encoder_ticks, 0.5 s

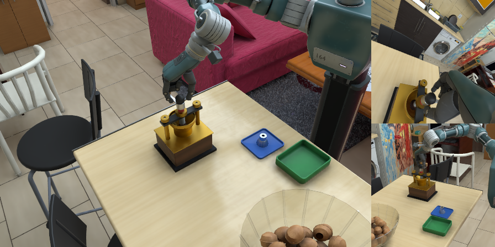R joints 115 48 -105 108 70 -89 89, 567 -184 213, 0 0 -100, 86 -51 0, 21, tips 16 21 124, 15 72 125, 6 43 74, -10 40 66, -22 39 59. Torso joints 679. Camera 1013 424 796, -45 -59 -67, -76 65 -7
3360,2589,858,3278,2849,1038,3066,21,16,21,124,15,72,125,6,43,74,-10,40,66,-22,39,59,679

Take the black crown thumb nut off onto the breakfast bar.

3416,2372,713,3056,3092,820,3594,9,16,28,124,15,62,125,6,43,74,-10,40,67,-21,39,59,679
